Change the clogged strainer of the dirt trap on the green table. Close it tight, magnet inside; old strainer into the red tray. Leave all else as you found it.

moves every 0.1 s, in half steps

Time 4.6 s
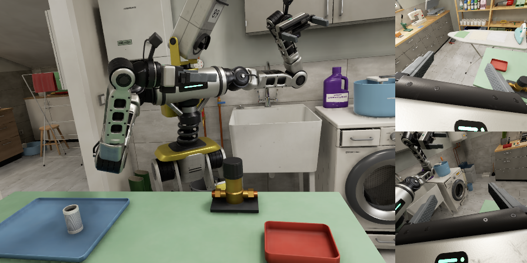C516 R504512433591513539538506408110e428567440 L597487488528529409408536483110e610532566

hold
Le503504492
hold
Le504504482
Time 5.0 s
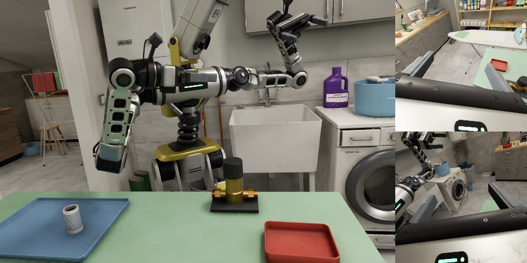C516 R504512433591513539538506408110e428567440 L597488488528529409408536483110e610532565

Le506506477
Le506506475
Le506508475
Le506508472
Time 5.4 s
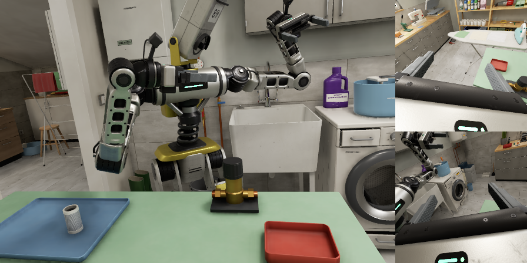C516 R504512433591513539538506408110e428567440 L597487488528529409408536483110e612533559

Le506508466
Le506508460
Le505506453
Le505510448
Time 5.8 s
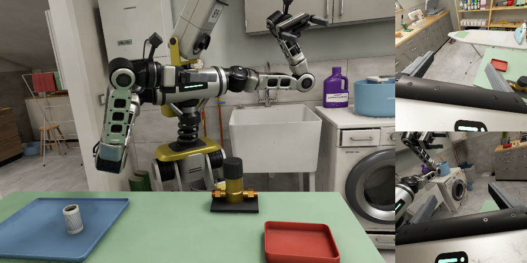C516 R504512433591513539538506408110e428567440 L597487488528529409408536483110e613535551

L499500499e502504451
R497508491501506504500 L490502482507504499500e502482490
R493516484503514509500 L482502464514508497500
R490518482504518510500 L476504459517510497500
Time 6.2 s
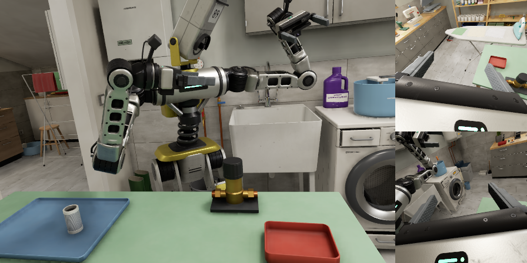C516 R504514431593516533532509406110e426567440 L595488483526535410408538489110e613532548

R489516483504518510500 L475504460516510499500e501446527
R489518483504516510500 L475504460516510499500
R489518486504516510500 L475502460516510499500
R486524480504522513500 L462504447521512499500e498464415
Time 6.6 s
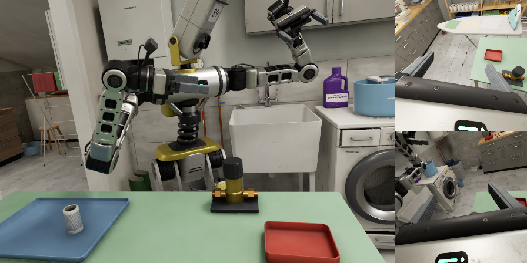C516 R501518428595522522519514403110e421567442 L589489474519546413408539500110e614524545

R481530471505528517500 L444506431528516498500e491446408
R476536467508532520500 L427506428533518493500e483432411
R475536466508534520500 L420506433534520495500e474426422
R475538466508534520500 L417508447534520495500e470426437
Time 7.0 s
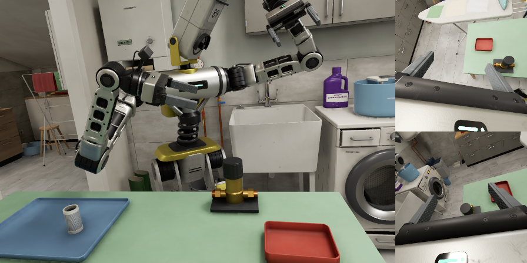C516 R496526421594535500493520402110e412566443 L574490460510565425411540522110e611510527

R476538467508534520500 L414512464533520496500e465428453
R476536467508534520500 L411518478533518496500e464430463
R474536467508534520500 L412524485533518496500e461434471
R474538467507534521500 L415532491534520498500e461438477
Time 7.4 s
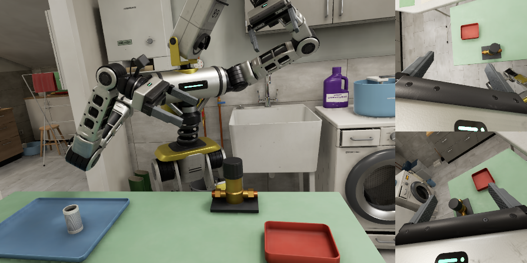C516 R491534414585549480466523409110e405564445 L555494455504582443417534543110e603495518

R474538467507534521500 L418542493534520498500e459446478
R472536469508534520500 L424552482533520496500e457462461
R472536469508534520500 L428560467533520496500e453484437
R471536467508534520500 L431570458533518496500
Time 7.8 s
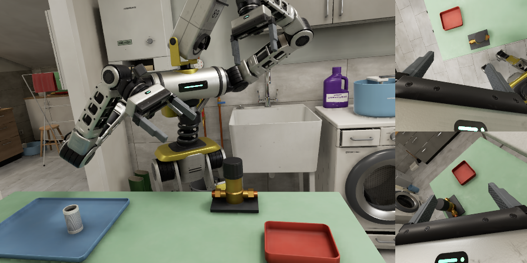C516 R485541407569562464441520422110e402561445 L539506450499594465425523562110e593487509

R472538469508534520500 L434580458533518496500
R471538470507534521500 L441588463528516498500
R471536470507534521500 L447592465525514497500
R469534471508534520500 L454596470523512497500
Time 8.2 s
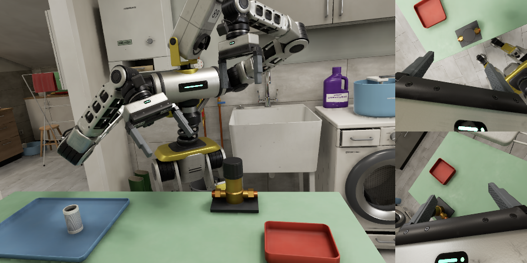C516 R479549400548574452421514441110e402558444 L527525442499599485433510574110e583491493

R469534471508534520500 L459600475520512497500
R471536473508534520500 L466606480516510499500
R472534474508532520500e507482487 L472608483513508499500
R473528478505528517500e497472489 L478610486510506499500
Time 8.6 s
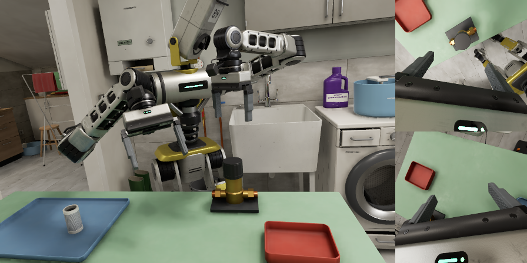C516 R473557394525582448408504462110e404555441 L520548437500600497438502579110e577501483

R478522483504522513500e492470491 L483610488506504500500
R487514490503514509500e496480493 L490594496503502500500
L496572499
L499542499
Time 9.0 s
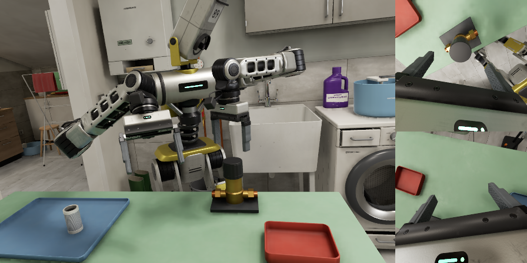C516 R470559392516584447404500470110e403551440 L518566436500600500440500580110e576511479

L500516500
L500502500500500500500
hold
hold
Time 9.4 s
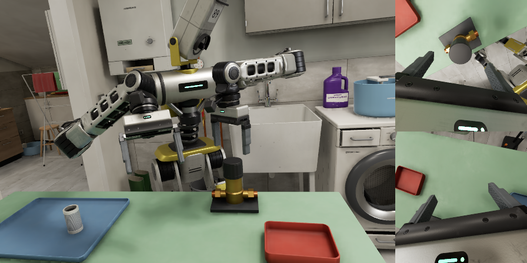C516 R471559393516584447405500470110e403551440 L518567436500600500440500580110e576512479

L501508499500506500500
L501520499500514500495
L503536497501522501500
L501550496501528501487
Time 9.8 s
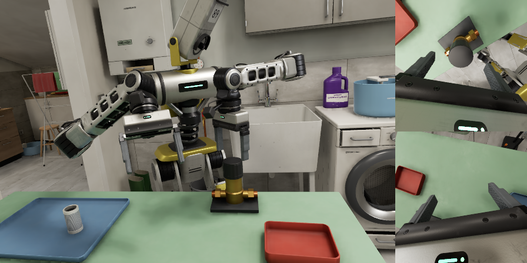C516 R471559393516584447405500470110e403551440 L519572436500600500449499586093e576515479

L501558496500532500500
L501558499500534500493
L500548500500530500500
L500538500500522500500
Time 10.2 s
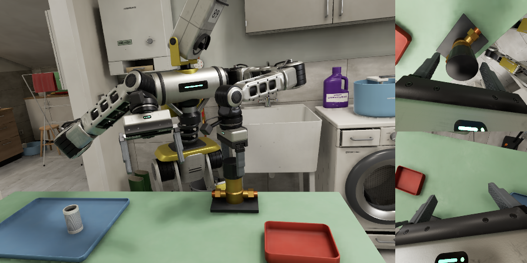C516 R471559393516584448405500470110e403551440 L519584435500600501470499595086e576521478

L500524500500514500500
hold
hold
hold
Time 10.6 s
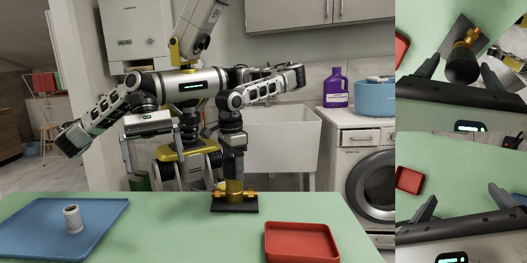C516 R471559393516584448405500470110e403551440 L519586435500600501474499597086e576523478

L500498500500500500463
hold
L500500500
hold
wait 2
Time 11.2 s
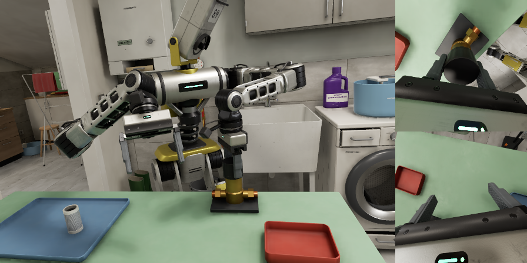C516 R471559393516583447405500470110e403551440 L519586436500600501475499597059e576523478

L500500497500476500500e501494501
L500500500500448500500
L500500500500418500500
L500500500499396499500
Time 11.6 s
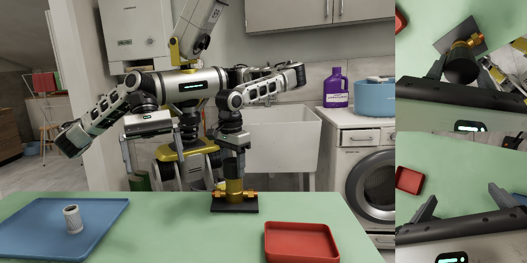C516 R471559393516584447405500470110e403551440 L519585436500600501437499577059e576522478

L500500500499388499500
L500500500500386497500
L500500500500386497500
L501500499500388497500e496488499
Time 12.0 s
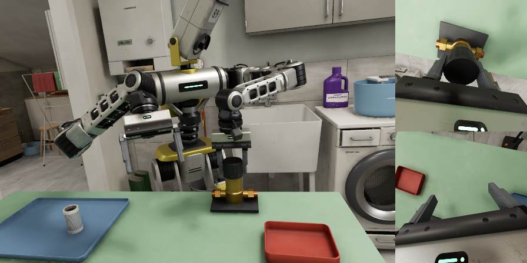C516 R471559393516584447405500470110e403551440 L518585436499600500400499505059e577521478

L501500499501388499500
L501500499501386499500
L501500499501386499500
L501500499501388499500
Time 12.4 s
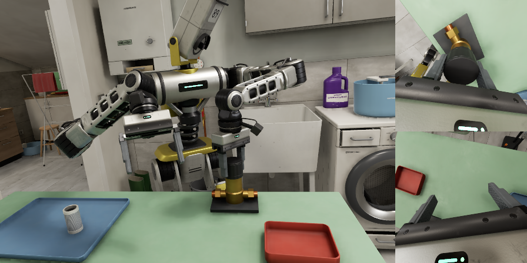C516 R471559393516584447405500470110e403551440 L518585436499600499428499430059e576520478

L501500499503388497500
L501500499503386497500
L501500499503386500500
L503500500503394500500
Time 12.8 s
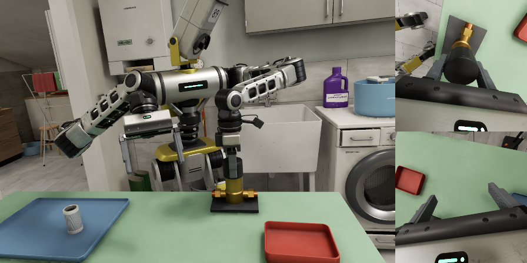C516 R470559393516584447405500470110e403551440 L518585435500600499502499400059e576519478

L503500500503432500500
L501500501503474500500
hold
hold
L501500501503500500510
